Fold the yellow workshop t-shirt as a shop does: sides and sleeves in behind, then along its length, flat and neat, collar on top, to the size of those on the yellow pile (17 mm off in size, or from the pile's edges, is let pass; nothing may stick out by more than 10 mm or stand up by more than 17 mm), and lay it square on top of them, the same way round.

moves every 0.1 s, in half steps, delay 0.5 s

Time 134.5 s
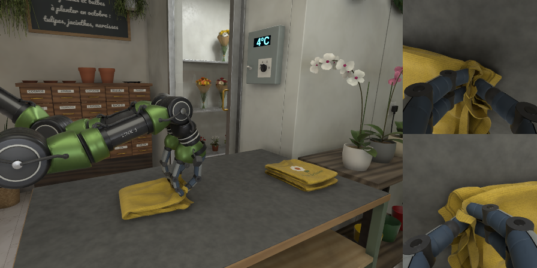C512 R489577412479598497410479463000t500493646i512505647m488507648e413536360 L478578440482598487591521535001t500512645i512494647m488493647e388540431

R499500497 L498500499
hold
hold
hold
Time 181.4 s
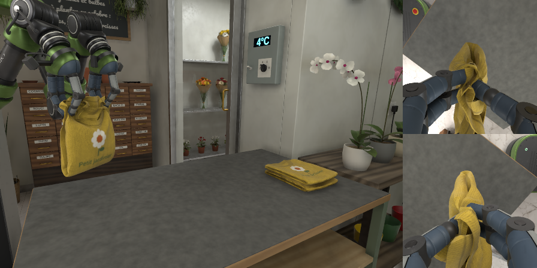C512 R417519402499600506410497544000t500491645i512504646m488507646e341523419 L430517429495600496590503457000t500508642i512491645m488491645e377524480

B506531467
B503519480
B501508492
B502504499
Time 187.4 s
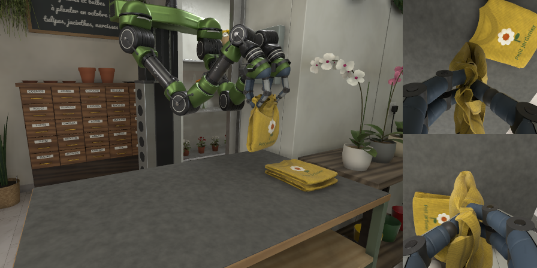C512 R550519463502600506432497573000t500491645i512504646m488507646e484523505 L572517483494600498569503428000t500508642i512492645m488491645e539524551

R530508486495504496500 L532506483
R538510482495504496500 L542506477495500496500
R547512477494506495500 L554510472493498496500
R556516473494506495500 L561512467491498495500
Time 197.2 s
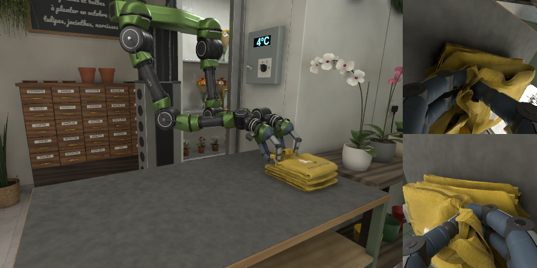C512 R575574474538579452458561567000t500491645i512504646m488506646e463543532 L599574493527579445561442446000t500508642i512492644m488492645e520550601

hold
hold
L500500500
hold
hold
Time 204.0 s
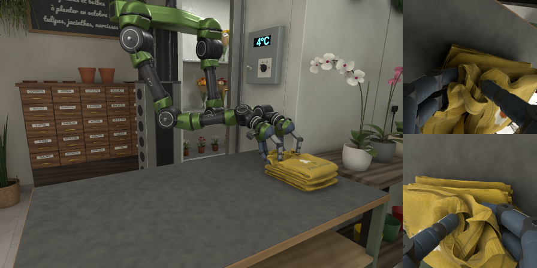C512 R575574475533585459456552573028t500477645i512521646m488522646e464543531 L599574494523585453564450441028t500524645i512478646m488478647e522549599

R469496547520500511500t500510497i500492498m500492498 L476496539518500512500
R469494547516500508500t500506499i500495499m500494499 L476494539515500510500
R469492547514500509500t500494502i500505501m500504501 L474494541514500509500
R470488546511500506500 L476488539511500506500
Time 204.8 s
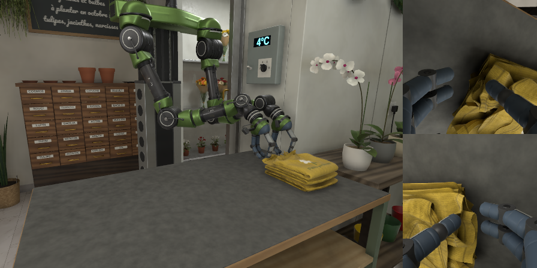C512 R567574487520596481450526582021t500481643i512520645m488519645e465542531 L593574505509596475570476432036t500527646i512474646m488474647e524549596

R497442497 L503440500
R507438482 L510438485
R513440469 L518440471
R521446455 L527446457
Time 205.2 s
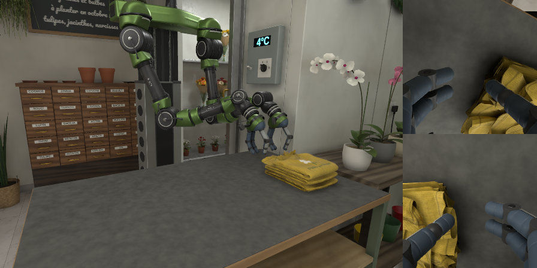C512 R563571494517597486449521584035t500474646i512526646m488525646e463543533 L589571510507598479570480432036t500527646i512474646m488474647e523549598

R526454446 L531456450
R527466445 L533466447
R526476446 L529476452
R519486458 L526484462
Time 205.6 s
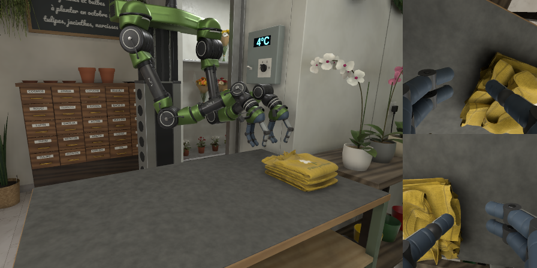C512 R563562493517598486449521584036t500473646i512526646m488526646e465543533 L590562510506598479570481431036t500527646i512474646m488474647e525548595

R511492470 L519490474
R505496484
L502498494
hold
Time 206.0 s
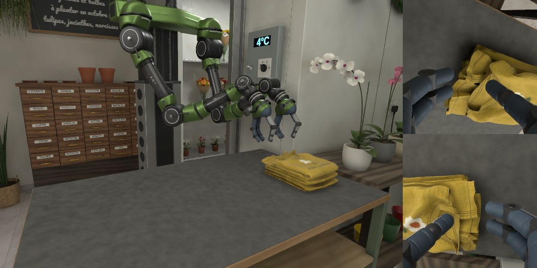C512 R567555485517598486449520584036t500473646i512526646m488526646e471539529 L595556502506598480570481431036t500527646i512474646m488474647e531545587

hold
hold
R498502499t500496500i500504500m500505500 L498502499t500504500i500496500m500496500
R500508497502500501500t500494500i500506500m500506500 L500506497502500501500t500506500i500494500m500494500
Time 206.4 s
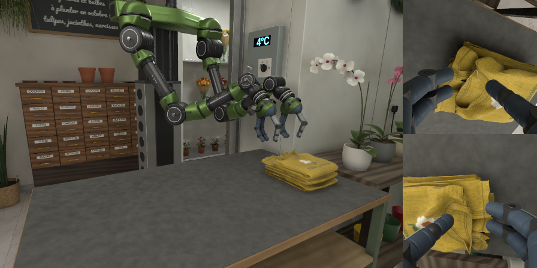C512 R570554480517598486449520584036t500473646i512526646m488526646e475537526 L598554498506598480570481431036t500527646i512474646m488474647e535543582

R501518496503500503500 L501516496504500501500
R505528494505500504500 L502526491506500502500
R506538492506502505500 L503538490506500502500
R509544489506502505500 L503546487507500504500
R509548489508502506500 L504550485507500504500
R509552489508500506500 L504550485509500505500
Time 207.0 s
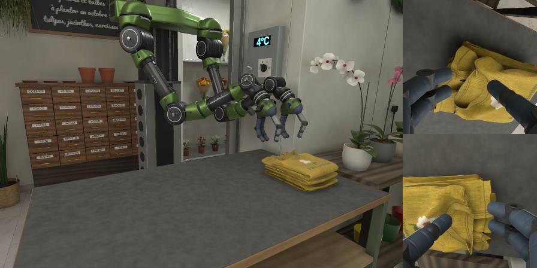C512 R570555480517598486449521584042t500470646i512529646m488529646e475537526 L599555498506598480570481431042t500530646i512471646m488471647e535543582

R510552488509500505500 L504550485507500504500
R510552488509502505500 L504550485506498505500
R509546486509502505500 L504546485506498505500
R506542489506502505500 L503542487506500505500
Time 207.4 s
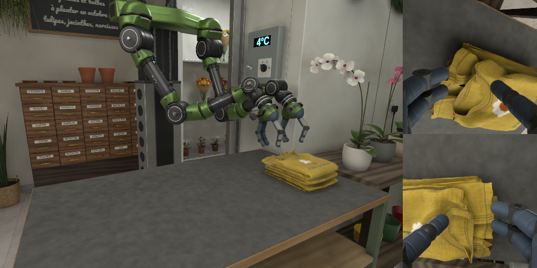C512 R571560479514598489449517585047t500467646i512532646m488532646e476536525 L599560496505598483571484431048t500533646i512468646m488468647e536542581

R504530493505500504500 L502530491506500502500
R503520497 L501522493
R501514498502500501500 L500512497
R500510500 L498510499
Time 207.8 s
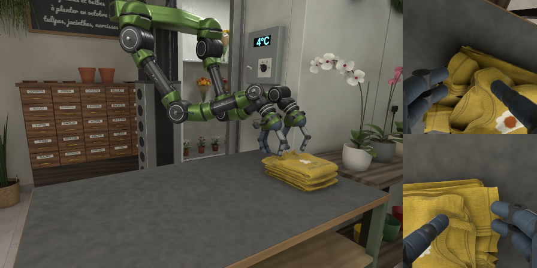C512 R573568477511599493449511585048t500467646i512532646m488532646e478534523 L600568494502599487571489430048t500533646i512468646m488468647e537542579

R500508500 L497508500
R497508500 L497510500
R497510500 L497510500
R497512500 L498512499
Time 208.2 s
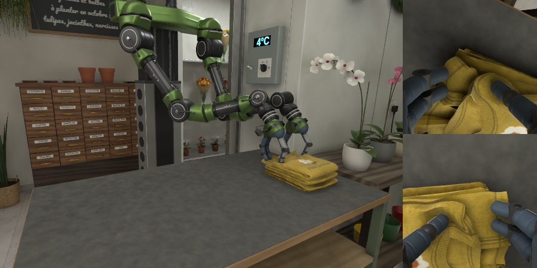C512 R574574475508600497449507586048t500467646i512532646m488532646e480533522 L601574492500600490571493430048t500533646i512468646m488468647e538540577

Rt500499500 Li500501501
hold
hold
Rm500501501
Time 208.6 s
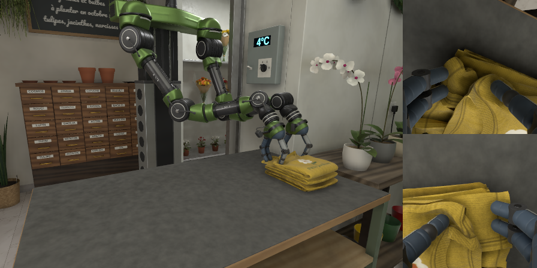C512 R574575475508600497449507586047t500467645i512532646m488532646e480532521 L601575492500600491571493430048t500533646i512468646m488468647e538540577

Ri500501501
Li500501502
Rt500499501
Li500502502
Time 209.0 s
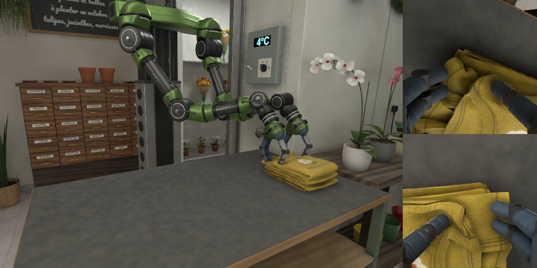C512 R574575475508600496449507586047t500467645i512532646m488532646e480532521 L601575492500600491571493430048t500533646i512467646m488468647e538540576

Rt500505500i500494500m500494500 L497512503t500494500i500506500m500506500
R495508506t500512500i500488500m500488500 L495510506497496503500t500488500i500513500m500512500
R492506509503502500500t500509500i500491500m500491500 L492508509497494503500t500498500i500502500m500501500
R490506512t500505499i500497499m500497499 L491508511495492503500t500496499i500506499m500503499
R489506514501502498500t500509498i500495499m500495499 L491508511494490501500t500493498i500509499m500506499
R489506514498502499500t500510498i500495499m500495499 L490506512494490501500i500509499m500507499
R489506514497502497500i500495499 L491504511493488499500
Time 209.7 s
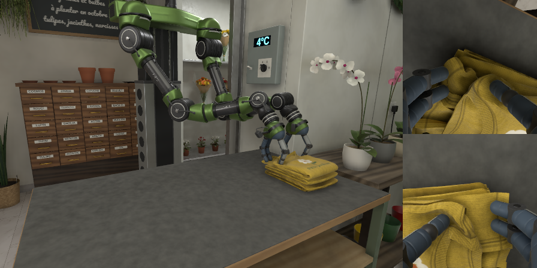C512 R574575475508600497449507586044t500469645i512530647m488530647e480532521 L601575492500600491571494430043t500530646i512468647m488470647e538540576

R490506512497504497500t500507498i500496499m500497499 L492504509494488498500t500496499i500506500m500504500
R492504509t500506499m500497500 L494504508494488498500t500496499i500505500m500503500
Ri500498500 L493504505i500504500m500503500
R496502505i500498500m500498500 Lt500497500i500504500m500503500
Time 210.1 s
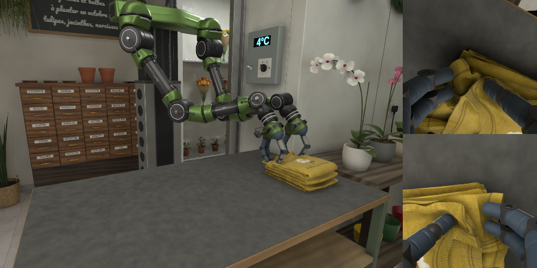C512 R574575476509600497450508586029t500475645i512521646m488522646e479533522 L600576493498599489574494433029t500522644i512475646m488477646e537541578

R497502503500500500500t500503499i500498500
Rt500502500i500499501 Lt500498500i500503500m500502500
Rt500500501i500501501m500501501 Lt500499500i500502501
Rm500502501 Lt500501501i500501501m500500501
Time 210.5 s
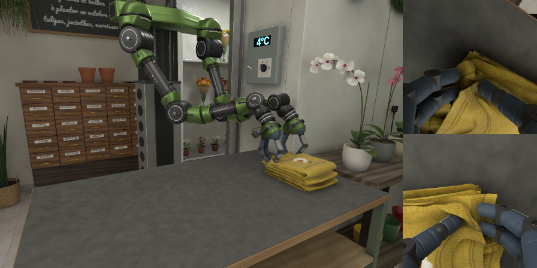C512 R573576478511599495452510587016t500483644i512516645m488516645e477535524 L599576495500599487578492438019t500517643i512481645m488481645e535542580

Lt500502501i500500501
Lm500499501
Ri500502501m500502501
Rt500499500 Lt500501501i500499501
R496498502 L499498502m500499500
R496490502500500500500 L499492502
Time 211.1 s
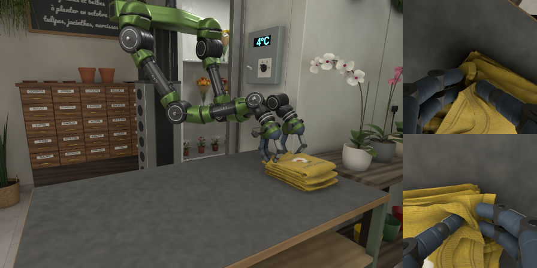C512 R572576478511599494452510587015t500483645i512515646m488515645e477535524 L599576495500599486579491439015t500516644i512484645m488484646e535543581

R497474500498498499500 L500476500498504499500
R498456499t500500501 L500458500498506496500
R498438496496498499500 L501438498497508495500
R498426493494496498500 L504428498497508495500
R499424489491496498500t500497500i500503500m500503500 L509426495497508495500t500503500i500498500m500498500
R500428484 L514428493497508495500t500504500m500497500
R500438482494496498500 L518436491498508493500
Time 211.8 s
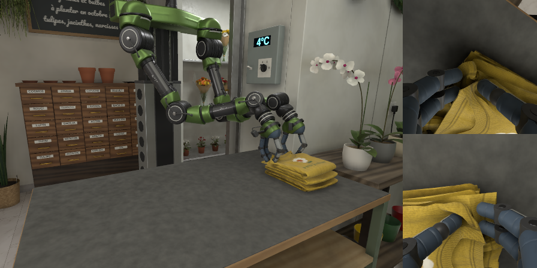C512 R572574478511599494452511587017t500482645i512517646m488517646e477535524 L599574495500599486579491439017t500517645i512483646m488483646e535543580

R500448482494496498500 L518448491499508494500
R498460483 L516460493498506496500
R497472487 L512472495
L507484498498504499500
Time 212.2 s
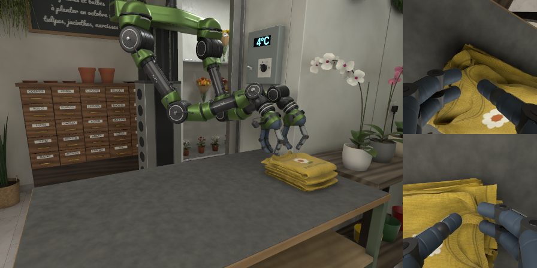C512 R572565477512599492451513586019t500482645i512517646m488518646e478535524 L600565494502599484576488436018t500518645i512482646m488482646e536542579

R498492496
hold
L497498500
hold
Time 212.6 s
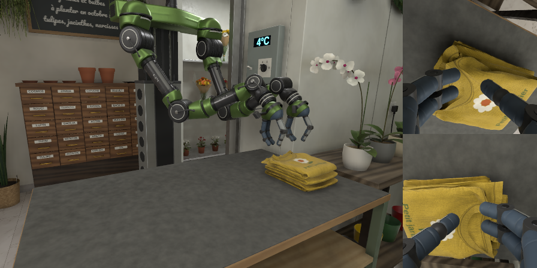C512 R573556474513598489449516584023t500479645i512519646m488520646e479533522 L603556493504598483573485433024t500521645i512481646m488480646e539540576

hold
R497504503t500493500i500508500m500507500 L497504500t500507500i500492500m500493500
R497510503502502501500t500484500i500516500m500516500 L496510499502500501500t500516500i500484500m500484500
R499524504503504503500t500483500i500517500m500517500 L493522499503500503500t500517500i500482500m500483500
